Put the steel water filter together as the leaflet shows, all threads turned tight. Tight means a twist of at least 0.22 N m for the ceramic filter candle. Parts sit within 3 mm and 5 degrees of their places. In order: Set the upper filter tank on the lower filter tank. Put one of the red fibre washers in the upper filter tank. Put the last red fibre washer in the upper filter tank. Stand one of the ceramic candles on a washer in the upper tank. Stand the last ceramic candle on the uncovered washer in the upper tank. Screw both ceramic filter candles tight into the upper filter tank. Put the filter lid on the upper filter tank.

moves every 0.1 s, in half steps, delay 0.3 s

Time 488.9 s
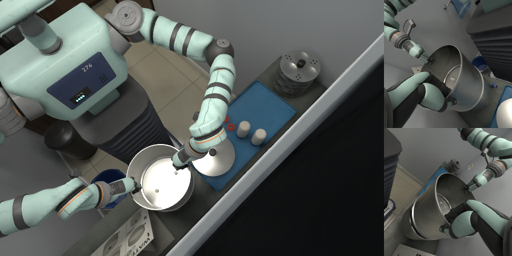C568 R440665268492599489589512544000t513535604i520546606m504546605e356596243 L483665290513599499588489546000t513467604i517456606m504454605e510633369

hold
hold
R496496501 L499496501
R494498503499502499500 L497496500499502499500
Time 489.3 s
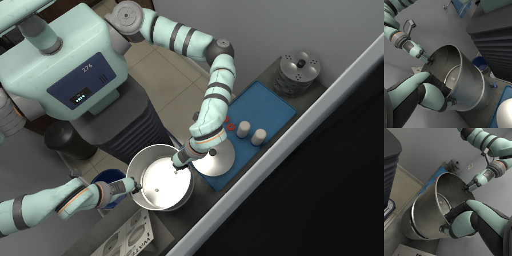C568 R440665268492599489589512544000t514535604i520546605m504546605e356596243 L483665290513599500588489546000t513467604i518456606m504454605e510633369

R494498503499504499500 L497496500499504499500
R492498503497504500500 L499496499497504497500
R492498503496504499500 L497496497497504497500
R493498504 L499496499497504497500
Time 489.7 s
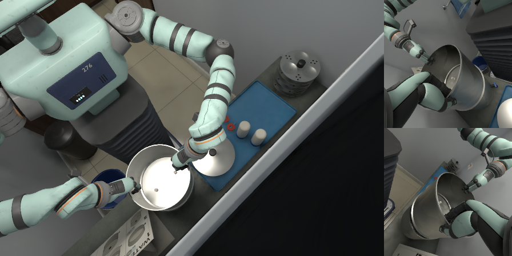C568 R439665268493599488589511543000t514534604i520546605m504546605e356595243 L483665290513599499589488545000t513467604i518456606m504454605e509633368

R494496503499502499500 L499496501
R496496501 L499496501499502499500
hold
hold
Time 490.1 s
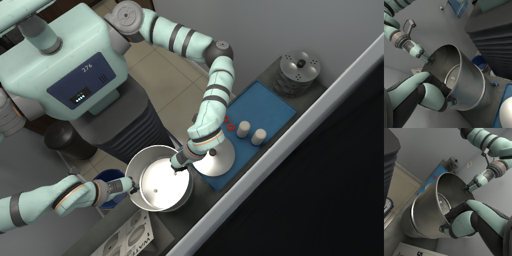C568 R438665268494599487591511541000t514535604i520546605m504546605e354595243 L482665288515599497590488543000t513467604i518456606m504454605e509633367

hold
hold
hold
R499498504
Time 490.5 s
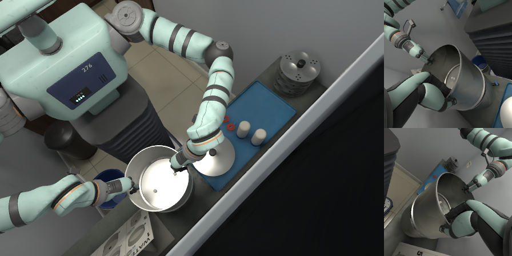C568 R438665268494599486591511541000t514535604i520546605m504546605e354595243 L482665288515599496590488542000t513467604i518456606m504454605e509633367

R499500504 L500498503
R499502501 L500502503
R499506501 L501506504
R500510503 L501508504
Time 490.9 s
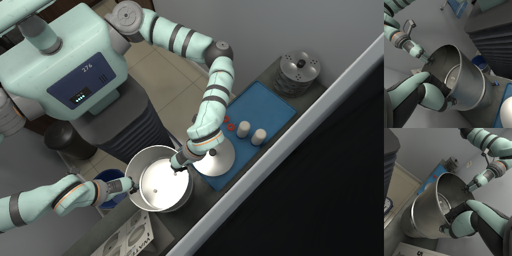C568 R438666268494599486591511540000t514535604i520546605m504546605e354595243 L482665288515599496590488542000t513467604i518456606m504454605e509633367

R499512504 L500510503
R497512503 L500512503
R497512503t502516493m500494496e508502500 L500510503
R499510501 L499508504i498517492m500505497
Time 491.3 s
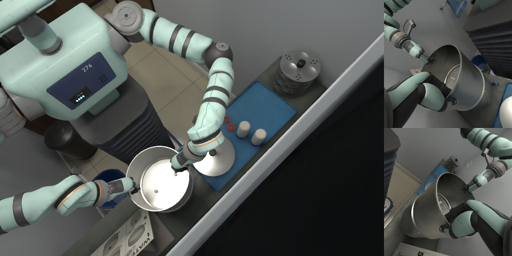C568 R438668268494599487591511540000t514535604i520546605m504546605e355596243 L482668288515599496590488542000t513467604i518456606m504454605e509635368

R499506501 L499506504
R497502503
L500498503
Ri497486494m501494498
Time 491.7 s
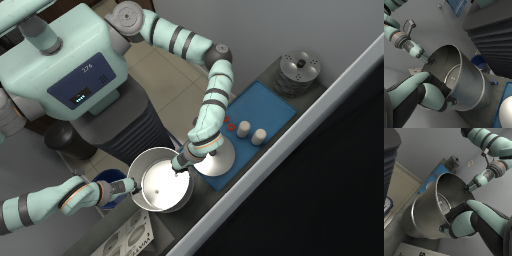C568 R438671268494599486591511541000t514535604i520546605m503546605e356597243 L482671288515599496590488542000t513467604i518456606m504454605e509637368

hold
hold
Rt500508497i495492497m500497499 L503496503t502491497i499509497m500502499
Rt499500500i498499500m499500500 Lt500501500i500501500m500501500
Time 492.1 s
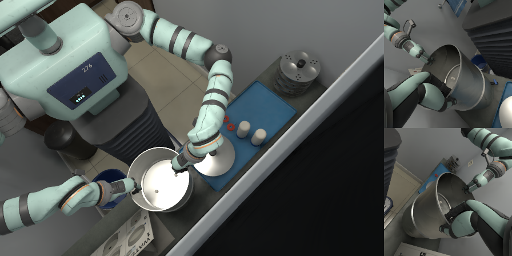C568 R438671268494599486591511540000t515534604i522545605m504546605e356597242 L482671288515599496590488542000t513467604i518456606m504454605e509637368

Rt499500500i499501500m499501500 Li500499500m500499500
Rt499499500i500502500m499502500 Lt500502500i500499500m500499500
Rt499498499i500502499m500502499 Lt500502500i500496500m500498499
Rt499497499i500502499m500503499 Lt500503500i500497500m500497500
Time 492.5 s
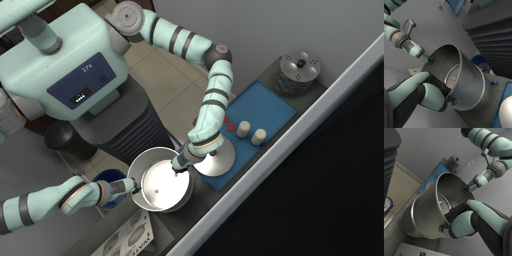C568 R438671269494599486591511540001t515533605i521547606m504547605e356597242 L482671288515599496590488542001t513467604i518455606m504453605e509637368

Rt499491500i500508499m500509499 L500498503t500509500i500487498m500492500
Rt499490500i498511499m500510500 Lt500509500i500483498m500491500
Ri498508500m500506500 Li500486496
R500498503t499495500i497503500 Li500495499m499497500
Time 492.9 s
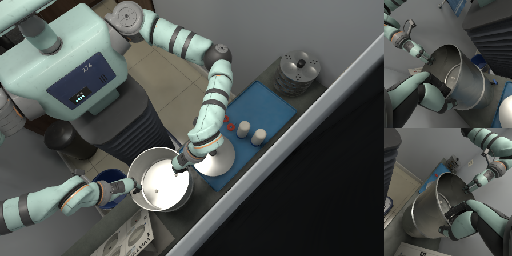C568 R437671268494599486591511541006t514531604i521549605m503550605e356597242 L482671288515599496590488542005t513470604i518454607m504450605e509637368

Rm500500501
Li500503501
R500494503 L499494501i500502501
R500486503 L499486501
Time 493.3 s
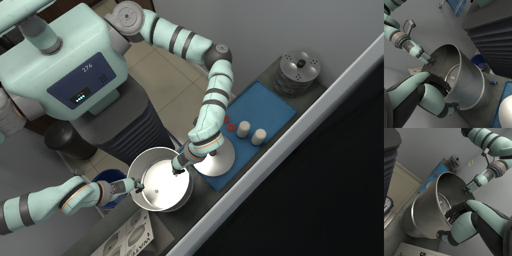C568 R438672268494599486591511541023t513522604i519558605m503558605e356597242 L482671288515599496590488542024t513478604i518440604m504443605e509637368

R499474501 L499474501
R497462503 L499462504
R497454503 L497454503
R500452503 L499450501
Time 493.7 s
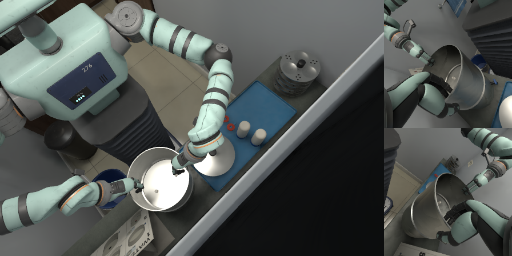C568 R438670268494599486591511540024t513521604i518558605m503558606e356596243 L482669288515599496590488542023t513479604i518442605m503443605e509636368

R500458503 L500458503
R499470501 L500472503
R499482501 L499482501
hold
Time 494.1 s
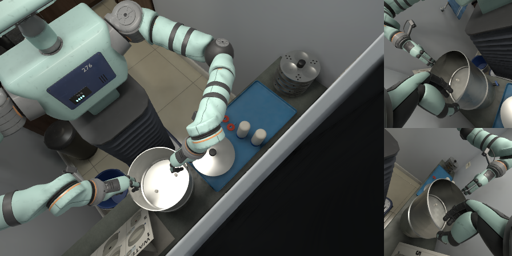C568 R438661268494599486591511541024t513521604i518558605m503558606e353593244 L482660288515599496590488542023t513479604i518442606m503443605e509631367

hold
hold
hold
R499498504
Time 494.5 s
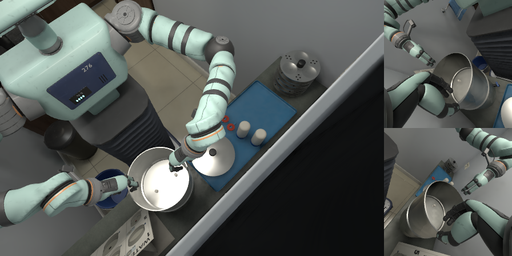C568 R438658268494599486591511540024t513521604i518558605m503558606e352591245 L482657288515599496590488542023t513479604i518442606m503443605e509628367

R500498506 L500498506
hold
hold
hold
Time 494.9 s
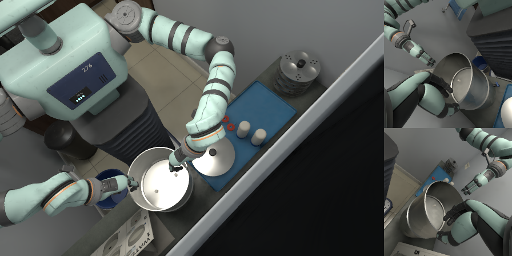C568 R438658269494599486591511541024t513521604i518558605m503558606e352591245 L482657288515599496590488542023t513479604i518442606m503443605e509628367

Lt500501500i500499500
Lt500508502i499491502m500506497
Lt500519502i497480501m501518481
Lt500527500i496473499m502519468
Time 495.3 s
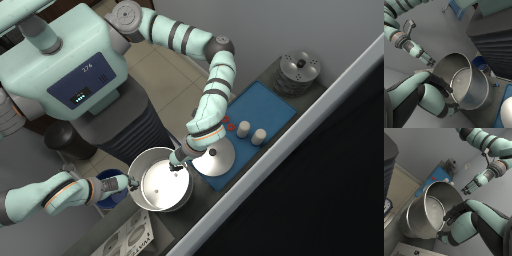C568 R438658269494599486591511541024t513521604i518558605m503558606e353591245 L482657289515599496590488542023t513479604i518442606m503443605e509628367

Lt500525497i496478496m501513466
Lt500516497m501503478
Lm500502490
Lm500501495
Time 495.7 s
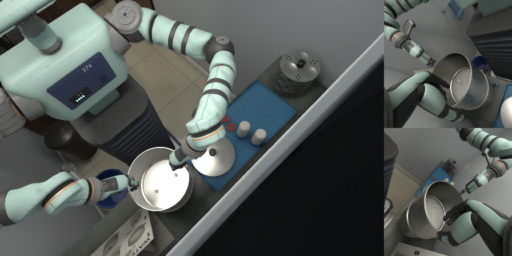C568 R438658269494599486591511541024t513521604i518558605m503558606e353591245 L482657289515599496590488542046t513499606i515419606m504462581e509628367

Lm500501496
hold
R496496496501498499500 L503498508t500495501i499505500
R490492485503490500500 L509498517500502500500t500489501i499511500
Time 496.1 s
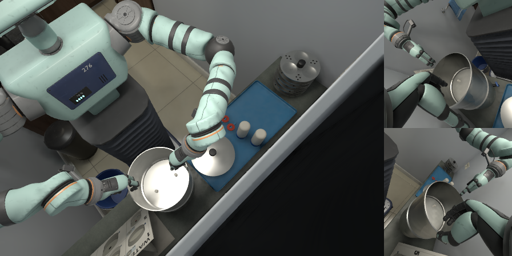C568 R438658269494599486591511541024t513521604i518558605m503558606e353591245 L482657289515599496590488542058t513510603i513415605m505464564e509628367

R480484466507476501500 L520500531499502501500t500487501i500510500
R468476444511462500500 L533502549496504501500t500487500
R462472430513454498500 L543510562496506501500t500489500i500506499
R461470426514450497500 L549524570497506503500t500495500i500503500
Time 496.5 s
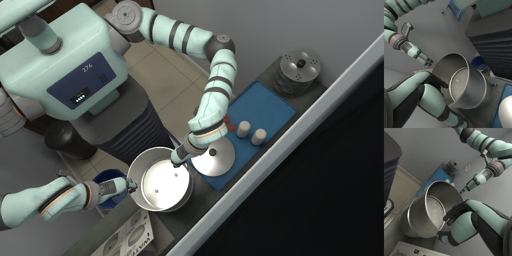C568 R436657266494599488588511546024t513521604i518558605m503558606e351592244 L484658291515599496590488541047t513503604i512423607m505464562e510628368

R466472437514456497500 L554538574496506504500i500501500
R475480457508468497500 L552550573496506504500t500499500i500502500
R487488476503482500500 L551556571497506503500t501492499i501509499m500500499
R496494493500494500500 L551560571496506501500t500499500i500501500m500499500
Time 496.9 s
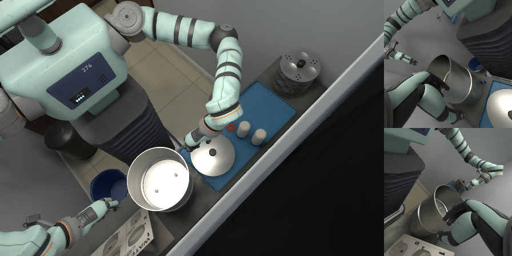C568 R429651251499600497568503574024t513521604i518558605m503558606e344599243 L494662304513599492592491538033t513492605i513429605m505464562e514632382

L549560570496508501500t500496500i500504500
R497498503 L548560569496508501500t500502500i500497500m500500501
L548560569496506501500t500501500
L548560569496506501500
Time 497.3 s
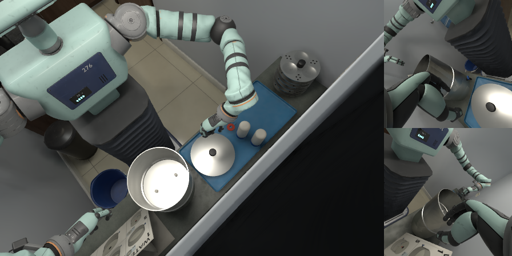C568 R426649246501600500559499581024t513521604i518558605m503558606e344601242 L505675319510599488594494534027t513489604i513433605m505463562e514639399

L549560567496506501500
L549560567496506501500
L546562564496506501500
L538568556497506500500
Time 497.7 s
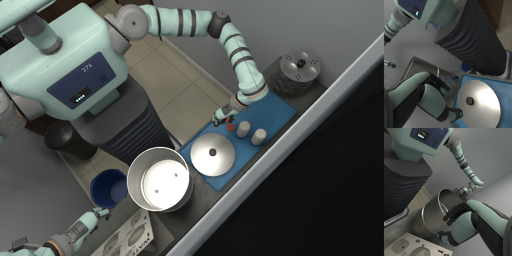C568 R426650246500600500559500581024t513521604i518558605m503558606e344602242 L516689334507598484596498529029t513489604i513432605m505464563e511645412

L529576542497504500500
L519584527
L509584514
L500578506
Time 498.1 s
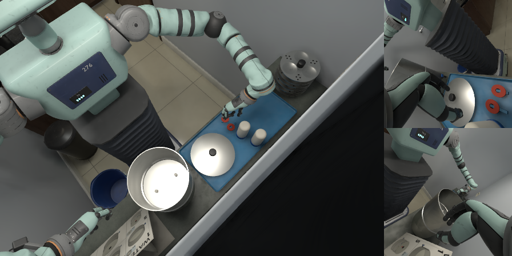C568 R426650246500600500559500581024t513521604i518558605m503558606e344601242 L526704347505598480597500525029t513490604i513432605m505464563e508650418

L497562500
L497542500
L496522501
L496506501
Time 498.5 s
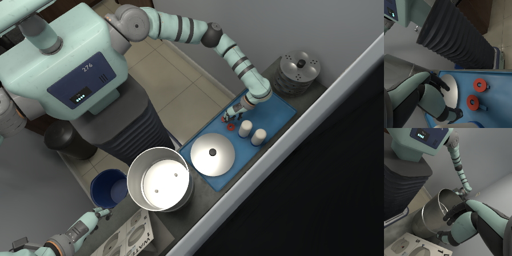C568 R426650246500600500559500581024t513521604i518558605m503558606e344601242 L528723350504598480597501524029t513490604i513432605m505464563e504660415

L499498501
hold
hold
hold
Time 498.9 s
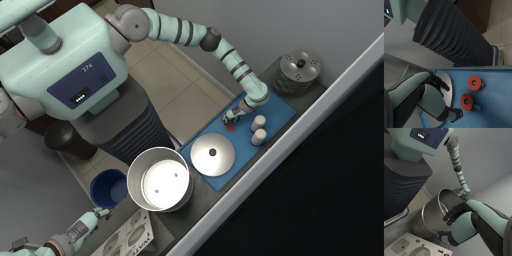C568 R426650246500600500559500581024t513521604i518558605m503558606e344601242 L528727350505598480597500524029t513490604i513432605m505464563e503663413

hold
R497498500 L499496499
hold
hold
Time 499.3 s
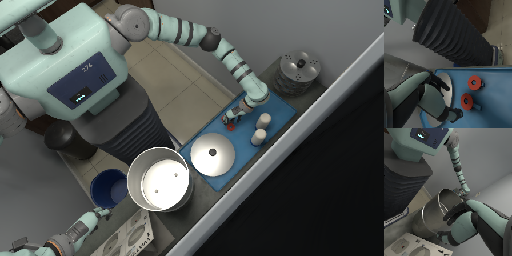C568 R426650246500600500559500581024t513521604i518558605m503558606e344601242 L528727350505598480597500524029t513490604i513432605m505464563e503663413

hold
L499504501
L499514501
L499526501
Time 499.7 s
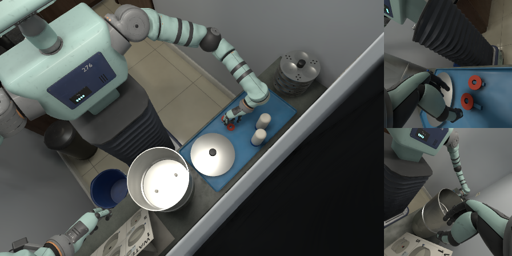C568 R426650246500600500559500581024t513521604i518558605m503558606e344602242 L528727349505598480597500524029t513490604i513432605m505464563e503663412

L499536501
L499538501
L499532501
L499520501
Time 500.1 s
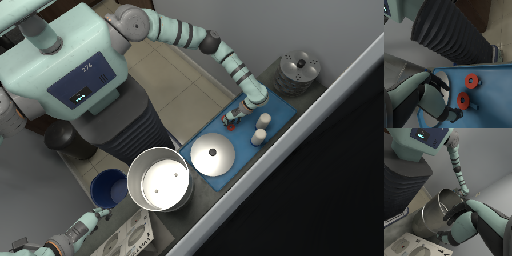C568 R426650246500600500559500581024t513521604i518558605m503558606e344602242 L528732349505598480597500524029t513490604i513432605m505464563e502665411

L499510501
hold
hold
hold
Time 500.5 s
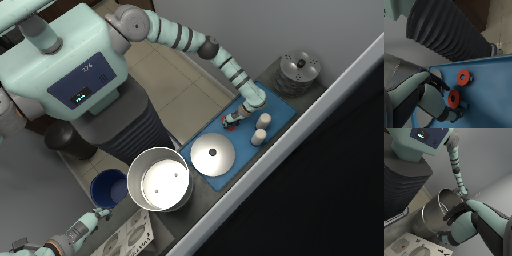C568 R426650246500600500559500581024t513521604i518558605m503558606e344602242 L528739349505598480597500524029t513490604i513432605m505464563e501668407

Lt500495500i500505500
hold
Lt500495500i500505500
Lt500496500i500505500
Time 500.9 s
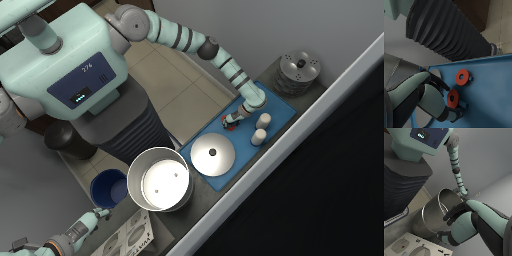C568 R426650246500600500559500581024t513521604i518558605m503558606e344602242 L528739349505598480597500524029t513490604i513432605m505464563e501668407

Lt500496500
Lt500496500i500504500
Lt500499500i500501500
Lt500495499i500505499m500500498
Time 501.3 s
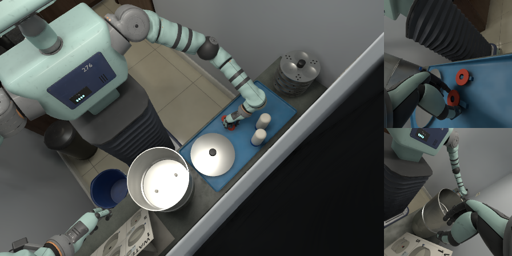C568 R426650246500600500559500581024t513521604i518558605m503558606e344602242 L528739349505598480597500524021t513484604i513438605m505464563e501668407

Lt500493499i500508499m500500497
hold
Lt501492499i501509499m500500497
Lt501491498m500500497
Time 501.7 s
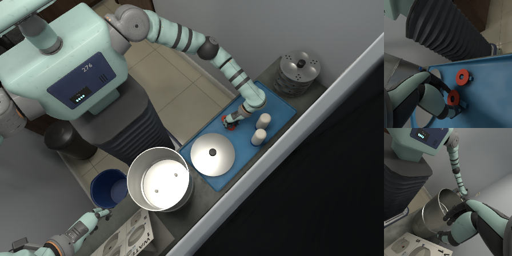C568 R426650246500600500559500581024t513521604i518558605m503558606e344602242 L528739349505598480597500524019t513483604i513439605m505464562e501668407

hold
Lm500500497
hold
hold
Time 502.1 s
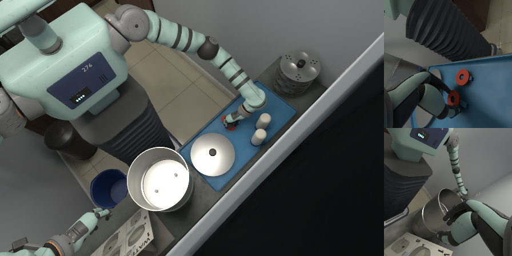C568 R426650246500600500559500581024t513521604i518558605m503558606e344602242 L528739349505598480597500524018t513483604i513440606m505464558e501668407

Lt500492499i501509498m500500498
L497500503
hold
Lm500499498
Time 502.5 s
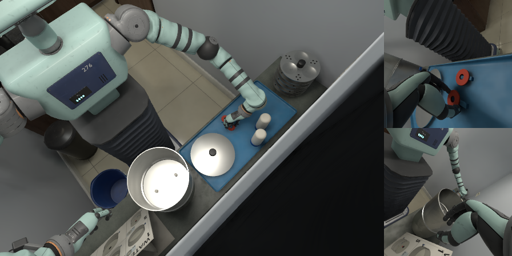C568 R426650246500600500559500581024t513521604i518558605m503558606e344602242 L528739349505598480597500524018t513482604i513439606m505464556e501668407

hold
hold
L499494501
L497488500
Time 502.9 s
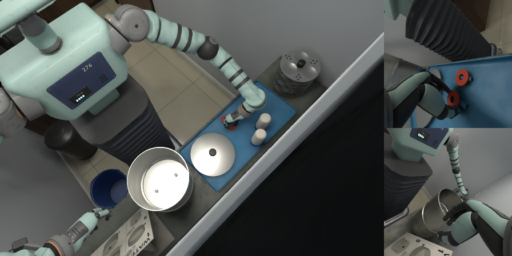C568 R426650246500600500559500581024t513521604i518558605m503558606e344602242 L528739350505598480597500524019t512483604i513440605m505463553e501668407

L496472499500502500500
L494452497
L487432490500504500500t501495499i500504499
L476420479501508499500t500496500i500503500
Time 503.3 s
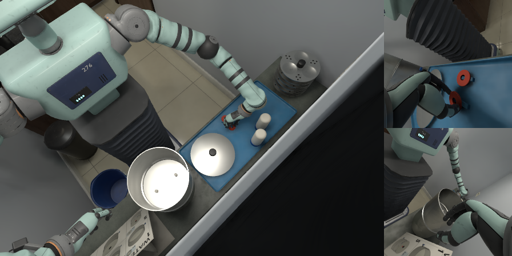C568 R426650246500600500559500581024t513521604i518558605m503558606e344602242 L528738349505598480597500524013t512479604i513444605m505462553e501668407

L464414465500510497500t500500502i499499502m500501510
L470440471500508500500t499500502
L486474489t499498501i499501501
L497494500500502500500t500495500i500505500
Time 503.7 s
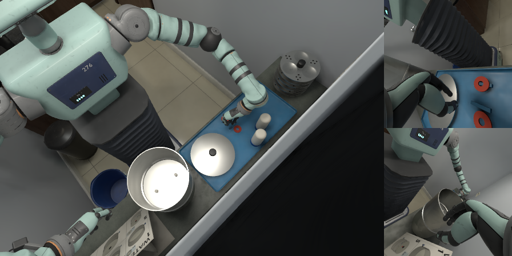C568 R426650246500600500559500581024t513521604i518558605m503558606e344602242 L524723346506598480598498520004t513473603i514450604m505463553e503663412

Lt500494500
L499498501t500494500i500505500
Lt500495500i501505500
Lt500507500i499494500
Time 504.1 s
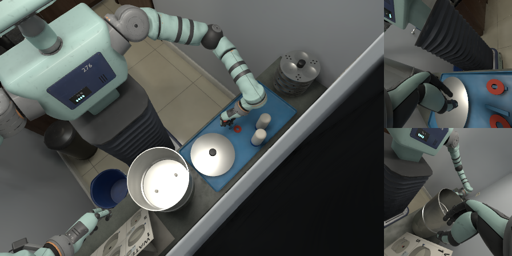C568 R426650246500600500559500581024t513521604i518558605m503558606e344602242 L522718343505598480599498517001t513471605i513450605m505464562e505660413

Lt500514500i499487500
Lt500519500i499481500
Lt500518500i500482500
hold
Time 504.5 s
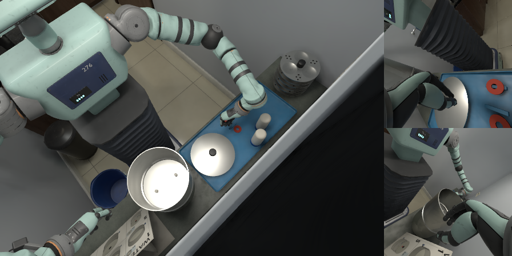C568 R426650246500600500559500581024t513521604i518558605m503558606e344602242 L522718343505598480599498517000t513469605i513452606m505464563e505660412

hold
hold
hold
hold
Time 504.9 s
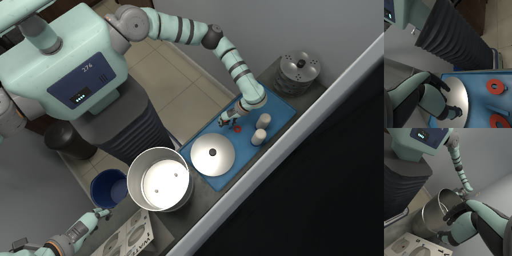C568 R426650246500600500559500581024t513521604i518558605m503558606e344602242 L522718343505598480599498517028t513488605i513432606m505463563e505660412

hold
hold
hold
L499486501
